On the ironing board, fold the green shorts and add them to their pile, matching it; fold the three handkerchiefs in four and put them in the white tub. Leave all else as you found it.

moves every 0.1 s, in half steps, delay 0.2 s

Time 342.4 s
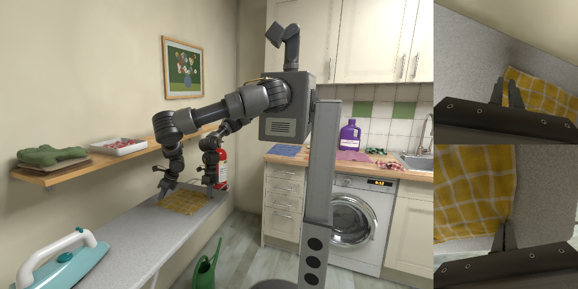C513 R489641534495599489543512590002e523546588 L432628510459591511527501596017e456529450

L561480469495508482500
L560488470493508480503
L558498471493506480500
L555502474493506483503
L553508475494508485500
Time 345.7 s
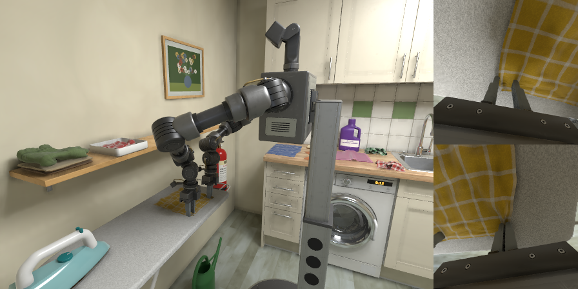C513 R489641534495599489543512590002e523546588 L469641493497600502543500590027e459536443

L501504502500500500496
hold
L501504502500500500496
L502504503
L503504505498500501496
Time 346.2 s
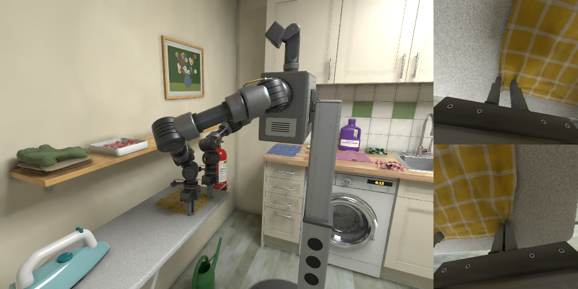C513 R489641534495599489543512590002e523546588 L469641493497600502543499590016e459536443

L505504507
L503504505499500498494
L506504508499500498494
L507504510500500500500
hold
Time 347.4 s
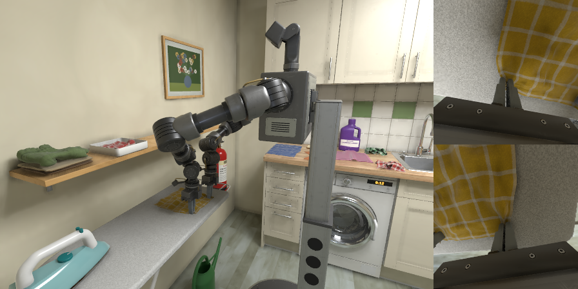C513 R489641534495599490543512590002e523545588 L470641496496600502543500590004e459536445

R499452498511500502500 L500448497507500500500e492462474
R499448496507500503500 L500446497504500499500e492462479
R499444496502500503500 L502444499503500500500e493464483
R497442500e483448507 L500440500504500502500e492462486
R498438501501500502500e480438507 L499438498
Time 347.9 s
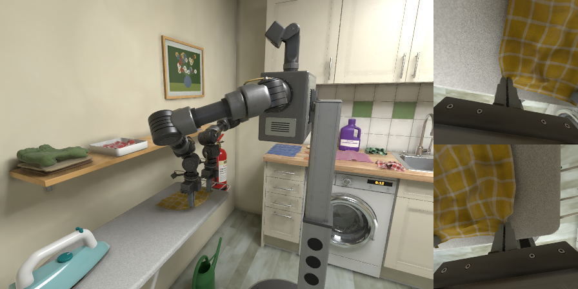C513 R489628534492600497542506590002e519537587 L470628495497600507543495590002e457527439

R500434497501500504500e481430504 L498434497501500502500
R499432496e483430504 L498434497502500503500
R499434496500500503500e486426500 L500434497
R500434497501500502500e488428501 L500434497501500502500
R502432499502500503500e492432499 L500432497501500502500
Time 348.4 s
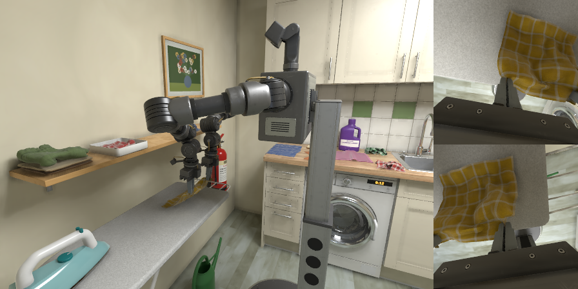C513 R488611533489599498542507590002e514519588 L469611495494599510543493590002e455515436

R502432496e494428495 L500434497502500503500
R504432495501500502500e495430493 L504434495
R505434494501500502500e499428491 L507434493501500502500
R507432493502500503500e502422489 L508430494501500502500e502434496
R510436493e504434492 L508436494500500503500e504430502
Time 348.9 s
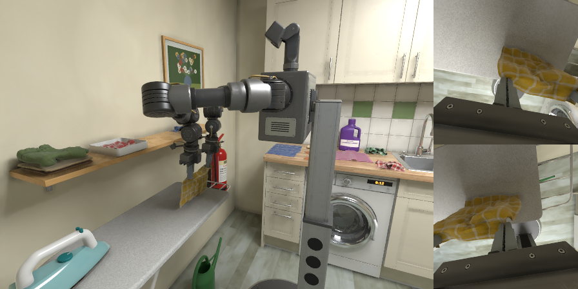C513 R489593532486599499542507590002e512500587 L470593493492599512544493590002e455502433

R507460495 L507460495e503456500
Le502486499
R498500501 L498500501
hold
hold
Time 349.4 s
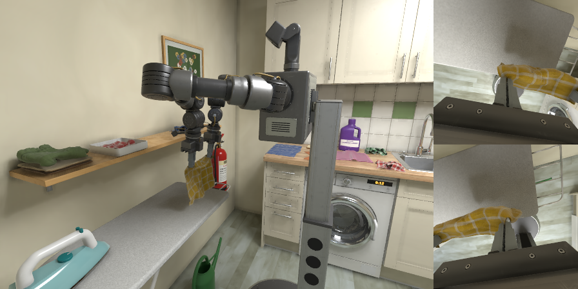C513 R490582531485599500542506590002e513491586 L472582492490599512543494590002e456492433

hold
hold
L504500499
R500500500
L500500500
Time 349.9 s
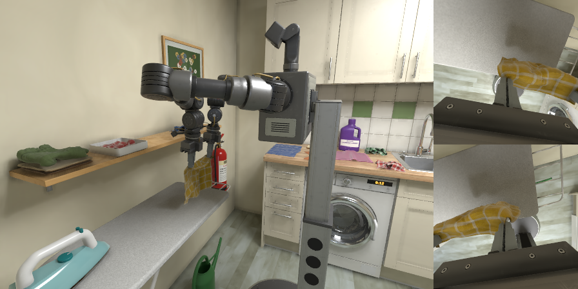C513 R490582531485599500542506590002e513491586 L471582492490599512544494590002e456492433

hold
hold
hold
hold
hold
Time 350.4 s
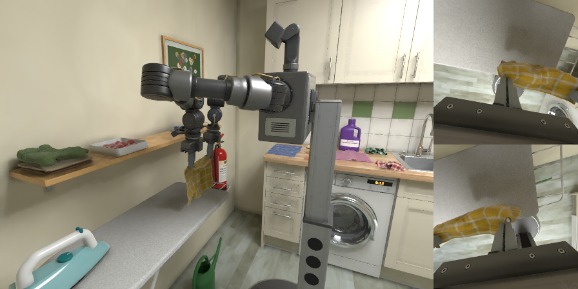C513 R490582531485599500542506590002e513491586 L471582492490599512544494590002e456492433

hold
hold
hold
hold
hold
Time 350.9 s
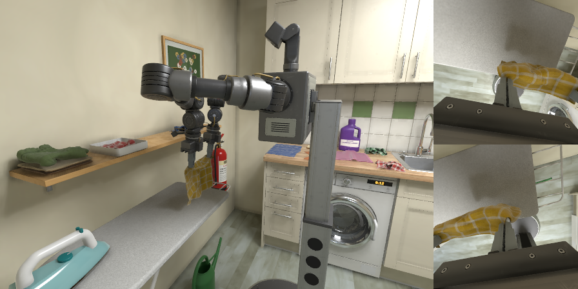C513 R490582531485599500542506590002e513491586 L471582492490599512544494590002e456492433

hold
hold
hold
hold
hold
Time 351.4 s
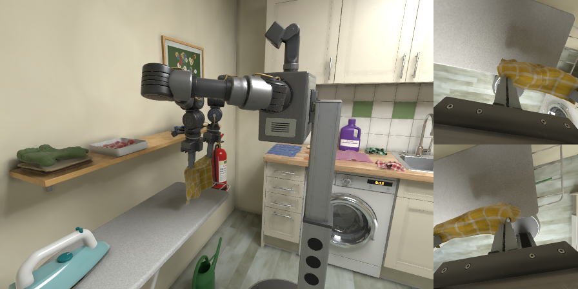C513 R490582531485599500542506590002e513491586 L471582492490599512544494590002e456492433

hold
hold
hold
hold
hold
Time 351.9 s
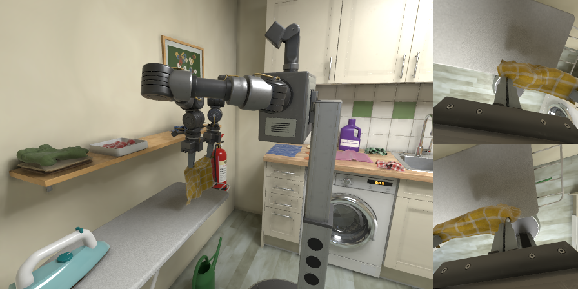C513 R490582531485599500542506590002e513491586 L472582492490599512544494590002e456492433

hold
hold
hold
R500520500 L500520500
R500538500 L500538500
R500544500499500498500 L500544500500500497500
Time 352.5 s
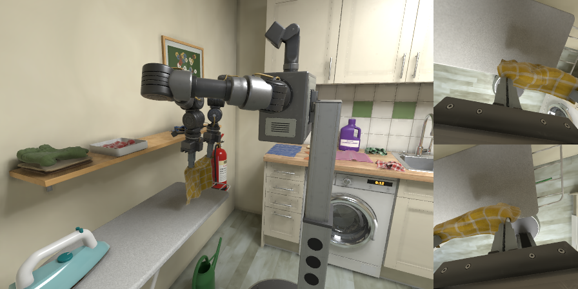C513 R490584531485599500542506590002e513492585 L472583492490599512544494590002e455494433

R498538501 L498538501
R497530502498500501500 L497530502
R493522505500500503500 L492522503501502504500
R484518509501500504500 L484518509
R476516512503500505500 L476516512503500505500
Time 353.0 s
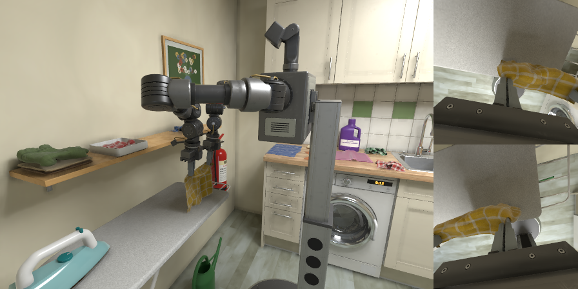C513 R489593532485599499542507590002e512499586 L470593493491599512544493590002e455501433

R472516512503500505500 L473516514
R469518512502500506500 L470518514503500505500
R470520514502500506500 L469520515503500508500
R469520515503500508500 L469520515504500509500e501510504
R466520517504500509500 L467520516504500509500
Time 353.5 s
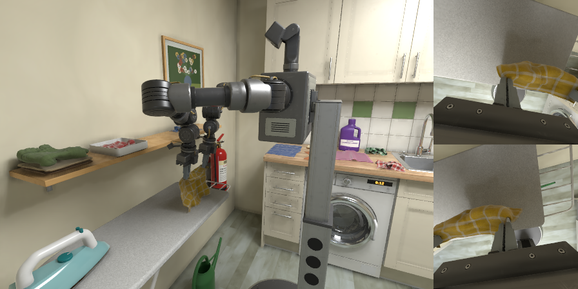C513 R481598535480598502542507591002e512503585 L463598496486598514544493589002e455506434

R464520518504500509500 L466520517504500509500
R464522518504500509500 L463522517506500508500
R461522518504500509500 L459522519506500508500
R461524518504500509500 L462524519504500509500
R462526519504500509500 L462524519504500509500
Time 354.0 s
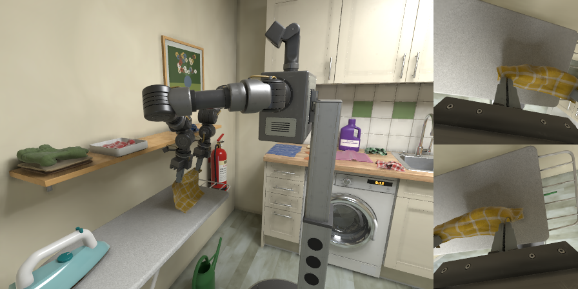C513 R472604539473596505541507591002e512507584 L453604500479596518545493589002e455510434

R465526520504500509500 L464526518504500509500
R467526519504500509500 L467526519504500509500
R467528516504500509500e503536498 L468528518506500508500
R467530516505500511500e504538499 L467530516507500510500
R467532516505500511500e506542498 L467532516505500511500
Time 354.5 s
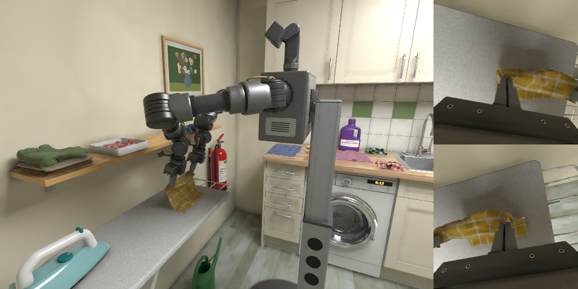C513 R462611544465593509541507591002e512514583 L443611505471593521546494589002e455516436

R467532516504500509500e508544497 L467534516505500511500
R467534519504500509500e507542495 L467534516505500511500
R470532516504500509500e508538494 L472532515504500509500
R481520508503500508500 L483518510
L495506503
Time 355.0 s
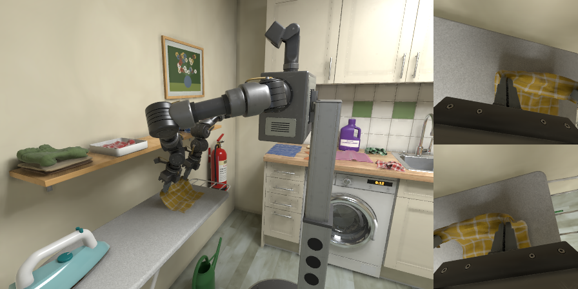C513 R453620548457590513540506591002e514525581 L434620509463589525546494589002e456524438

hold
hold
hold
hold
L498500501
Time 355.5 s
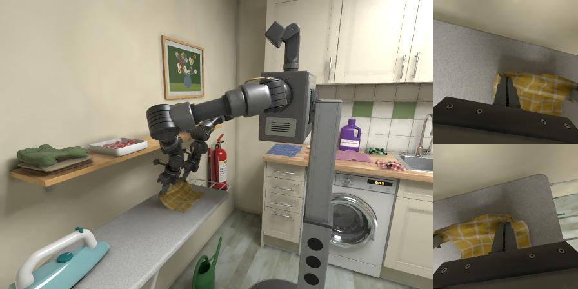C513 R452621549456589513540506591002e514526581 L434621510462589525546494589002e456524439

L498500501
hold
hold
R518510497494498495500 L518510497503502493500
R533520494489496491500 L534520493502502486500
R540524494486496490500 L540524491501504484500
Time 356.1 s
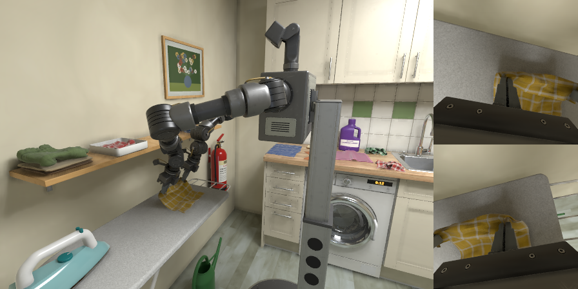C513 R452621548456589513540507591002e514526582 L434621510463589526546494589002e456525438

R539522492485496493500 L540522491501504484500
R537524493484498492500 L540522491502504482500
R536522492484496492500 L537522491502504482500e503504493
R533522491484496492500 L535522490503504483500
R531522492483498493500 L533520491505502482500
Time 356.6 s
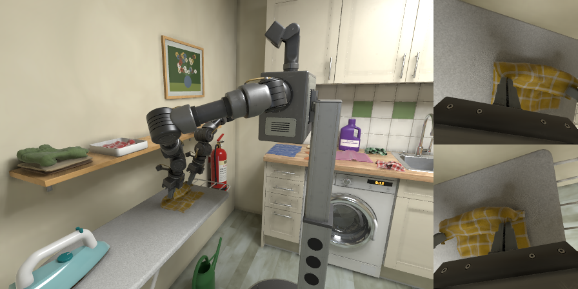C513 R462627547464593500538515591002e517530592 L444627508478593528547485587002e458527436

R533522491480498492500 L535522490505502479500
R531520492480496492500 L532520490507502478500
R530520491480496492500 L533520491508504480500
R527520490480496492500 L532520490506504481500
R527520490481498491500 L531520488506502481500
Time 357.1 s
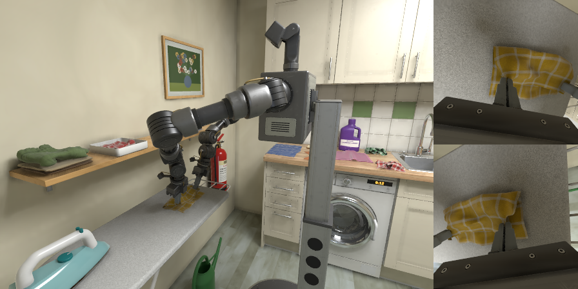C513 R471633545471594483537528589002e522535601 L453633505495594533546472585002e459531432

R525520494483498493500 L527518490505502482500
R517512496 L515510494504502488500
hold
L500500500500500500500
hold
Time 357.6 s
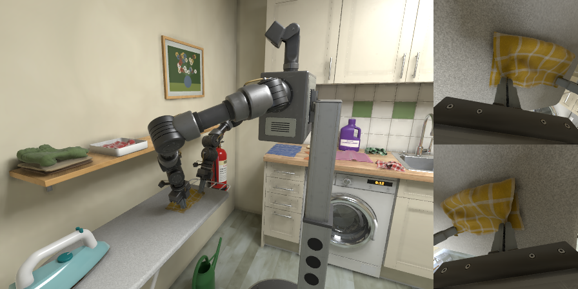C513 R477638543476592470537537585002e526540605 L460637503509592537543462582002e461533430

hold
hold
R498500501500500500510 L500500500500500500510
R498500501500500500513 L500500500500500500513
R498500504 L499500498
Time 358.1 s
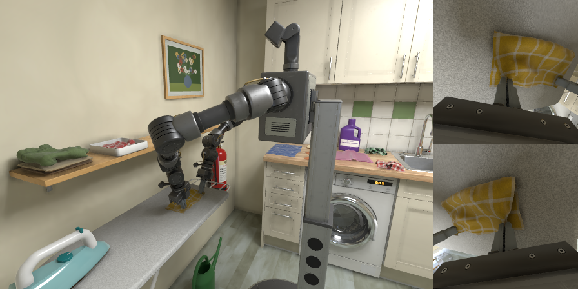C513 R477638543476593470537537585005e525539605 L460637503509592537543463582002e461533430

R499498506500500500507 L499500496500500500515
R502498506 L499500496
R502500506498500501504 L498498494500500500504
R505496511 L495494489
R509492516499500498504 L491490484500500500504
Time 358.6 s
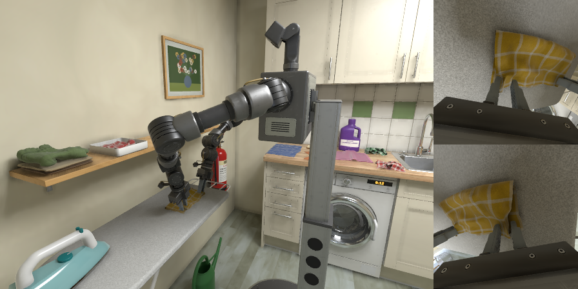C513 R476638544476592470537537585026e526539606 L459637502509592537543463582026e461533429

R511484522 L491486480
R513478525502500499503 L489480478498500501503
R516466530506500501500 L488468479496500505500
R516454533510500503503 L487456485493498510503
R519440541511500502500e501444536 L489444488491498511500
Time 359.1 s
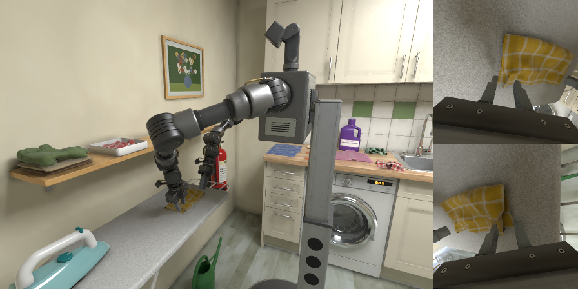C513 R479632550476593471537536586033e528535613 L456632497507593536544464583033e461529424

R520432542511502502500e501436536 L487438492491498511500e491452494
R512454528 L491460494
L497484500498500504500
hold
hold
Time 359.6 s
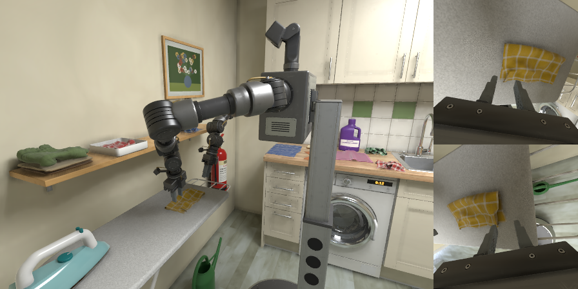C513 R483620558474594478537531588036e528524620 L454621495500595531545473585036e460521422

hold
hold
R511490519504500499500 L507498527496500501500
R518480539508500501500 L514498554491500501500
R519476548510502500500 L516498567490498503500
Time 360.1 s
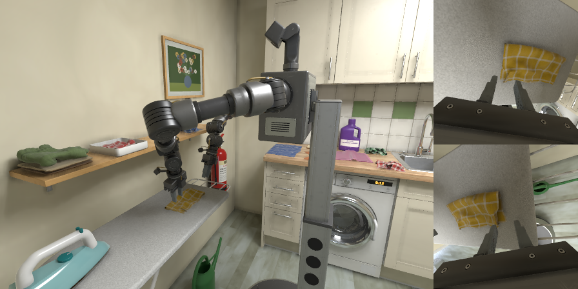C513 R483620559475595479537529588036e528523620 L454621497499595530545474585036e459521425

R519476551510502500500 L516498567490498503503
R518474546510502500500 L516498564490500503500
R518472543512502499500 L517498562490500503500
R519472541512502499500 L518498561490498503500
R517472542510502500500 L518500561490498503500e501496595
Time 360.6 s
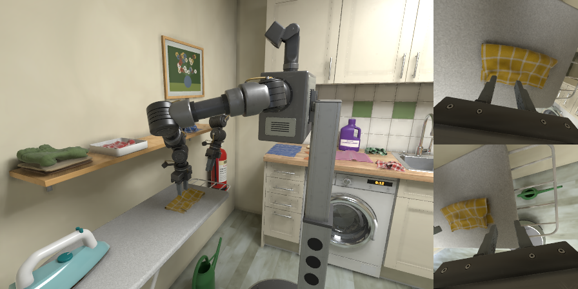C513 R488613572474596489539521590036e532516627 L458621514497598520545483588039e455522447

R520470545510502500500 L522502565490498503500
R519466548510502503500 L522504570490498503500
R520466545510500503500e518462522 L525508573490498503500
R520464545508500501500e519460523 L526512572490498503500
R517462542510502503500e519462521 L526516568491498501500
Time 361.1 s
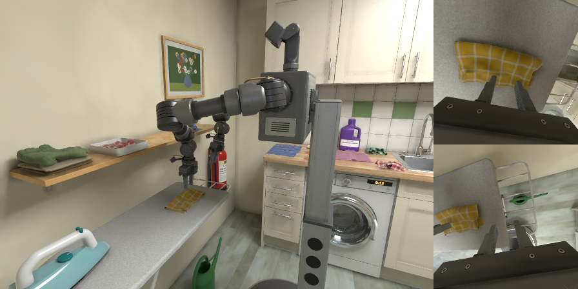C513 R493604584472596498540514591036e536507633 L464622532495599511543492590039e457523473

R518464539510502503500 L521518561492498503503
R515466536510502503500 L519520551492498503500
R514468530510502503500 L517522537492498503500
R510472525508502501500 L510524525494500502500
R508474519507502503500 L505526514
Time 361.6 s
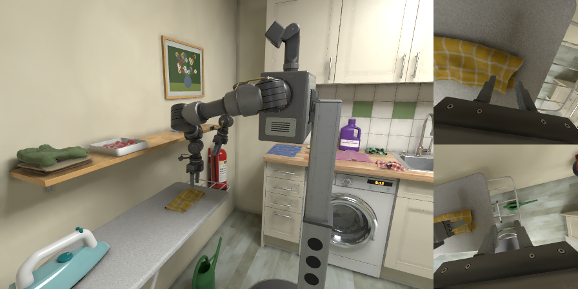C513 R497595594469595506541507591036e541498638 L469627548493600502541501591042e466527494

R508476514507502503500 L503530508
R505478511506502501500 L503532505
R503488508 L501520502
hold
hold
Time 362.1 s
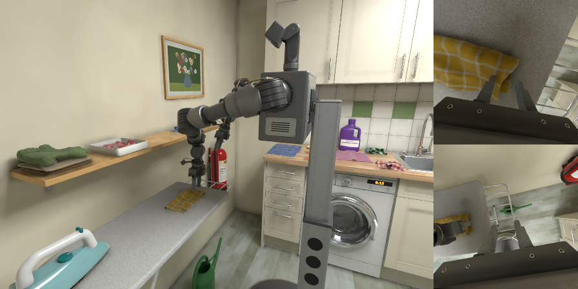C513 R499589598468594511542504591036e542493639 L470634550493600501542502591042e470532499

hold
L499518498
L498536497
L499534498
L499520498
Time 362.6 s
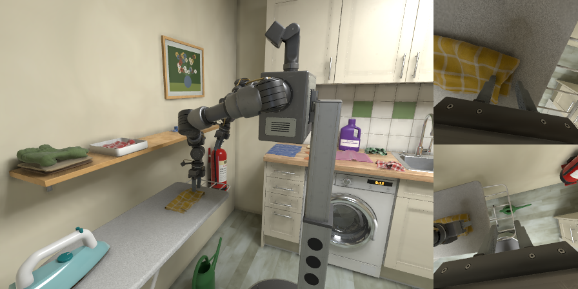C513 R499589598468594511542504591036e542493639 L470638550493600501542502591042e471535499

L500510500
L500506500
hold
hold
L500502500500500500497
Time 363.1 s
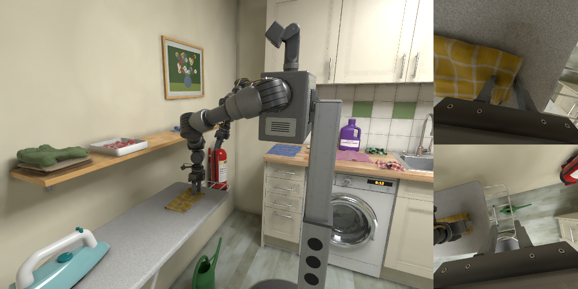C513 R499589598468594511542504591036e542493639 L470641550493600501542502591042e472537499

hold
L499502498500500500493
hold
L499502498502500499494
hold
L498502497500500500496
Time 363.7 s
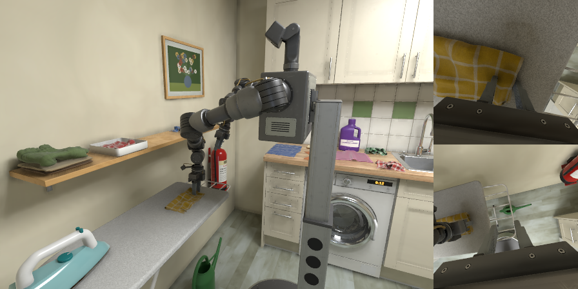C513 R499589598468594511542504591036e542493639 L470641550493600501542502591030e472537499

hold
L498502497500498500496
L497502495
L498502494503500500495
L497502492
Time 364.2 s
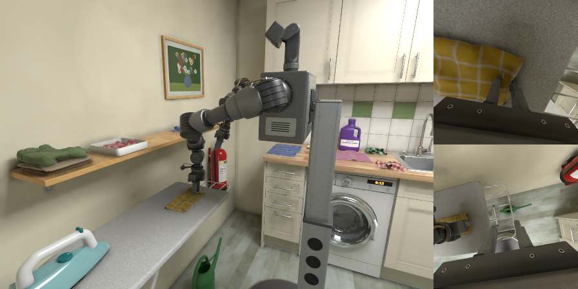C513 R499589598468594511542504591036e542493639 L469641549493600501541502591021e472537499

L498504494500500500496
L495504493
R500500500 L495504493500500500494
L495504489500500500494
L495504489
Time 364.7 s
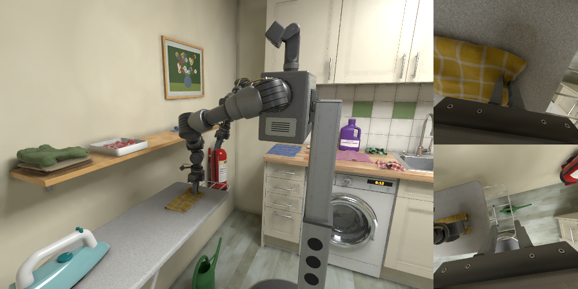C513 R499589598468594511542504591036e542493639 L469641548493600501541502591006e471537497

hold
hold
hold
hold
hold
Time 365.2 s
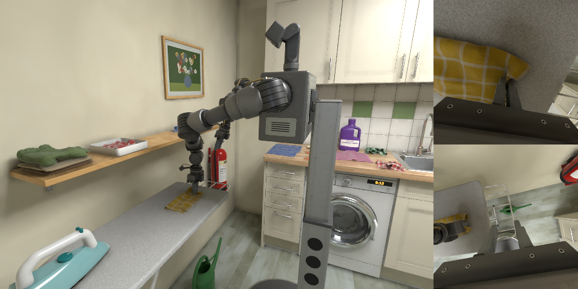C513 R499589598468594511542504591036e542493639 L468641547493600502541501591004e470536496

L497480492511500495500
L495458489524502488500
L490446485530502486495
L492448481531502485500
L491452480531500485500e464480398
L490458475531502485500
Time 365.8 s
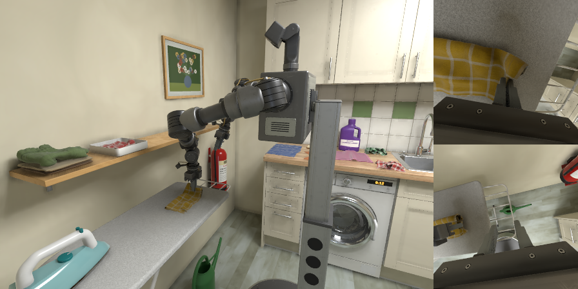C513 R499589598468594511542504591036e542493639 L467631544502598521542480589002e460532477

L488464469533502484500
L485468464533502484500
L481474459533502484500
L480480458533504484500
L480486455533504484500
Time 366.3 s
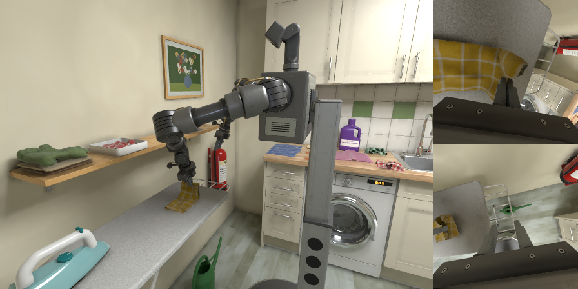C513 R499589598468594511542504591036e542493639 L463622535515586548538450578002e457531448

L479490456531502485500
L479498456528502488500
L480504455526502489500
L480510455525500490500
L480514458522500489500
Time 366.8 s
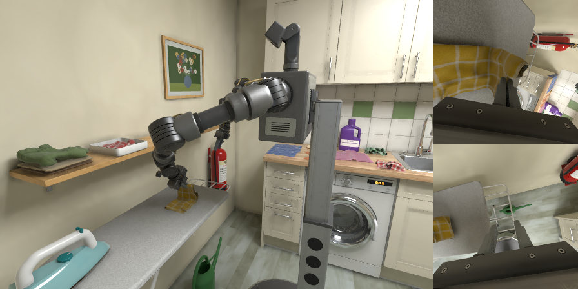C513 R499589598468594511542504591036e542493639 L458620523526568569532427560002e462535428

L482520461514502492500
L485524464
L487530468502500499500
L488532472
L493522483
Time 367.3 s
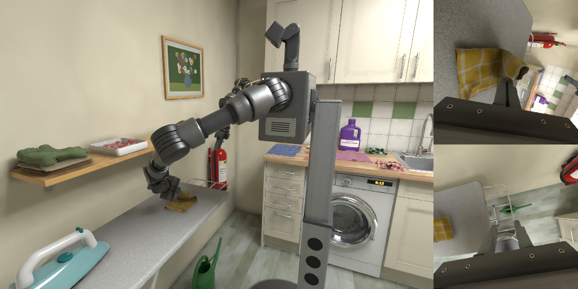C513 R499589598468594511542504591036e542493639 L453626513530558576529419551002e465540423

hold
hold
hold
L500500500502500499500
L499502498
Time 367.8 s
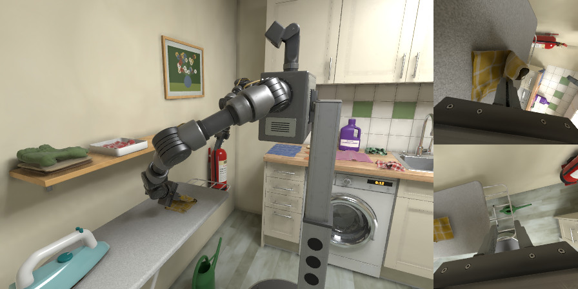C513 R499589598468594511542504591036e542493639 L452629510530558576529419551002e466542424

L497516492
L495530486
L495530486
L495520489500500500510
hold
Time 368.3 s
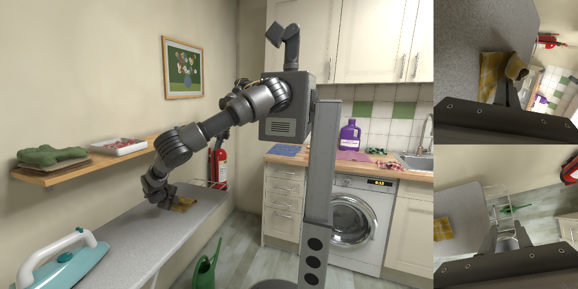C513 R499589598468594511542504591036e542493639 L451633508530557576528418550002e467545425

hold
hold
L500500500
hold
hold
hold
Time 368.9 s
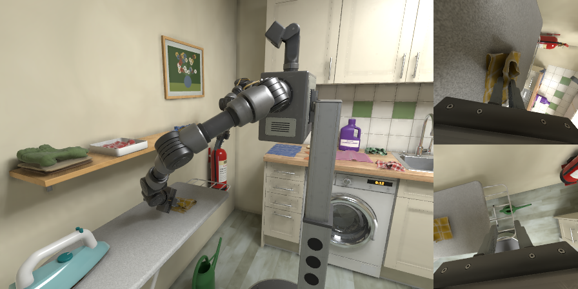C513 R499589598468594511542504591036e542493639 L451634507530557576528418550012e467546426

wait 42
L502500499500500500506
L502498499
L500496500
hold
L500498500
hold
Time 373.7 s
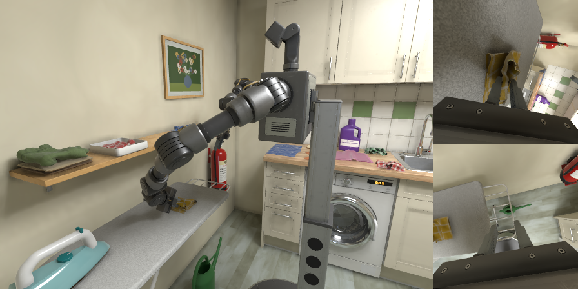C513 R499589598468594511542504591036e542493639 L451634507530557576528418550018e467545426

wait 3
L494498487
L490496475500500500504
L488492469
L486488470498500501507
L485478472487498506500
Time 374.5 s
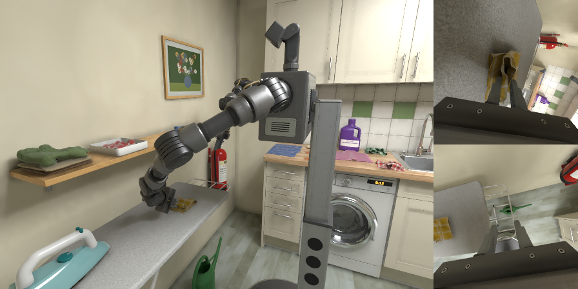C513 R499589598468594511542504591036e542493639 L450633504530557576528418550018e467544423

L485470472475498513505
L485458472469498515500e480424475
L488452472470498514500
L492466481481500508500
L497488492492500503500
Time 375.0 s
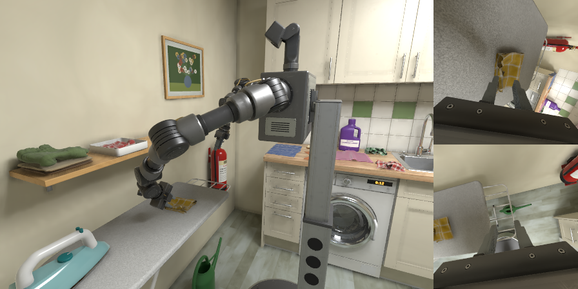C513 R499589598468594511542504591036e542493639 L445625496523572565534431564030e464529416

hold
hold
L509494520490500503500
L518490539477498509504
L521488547473498514500
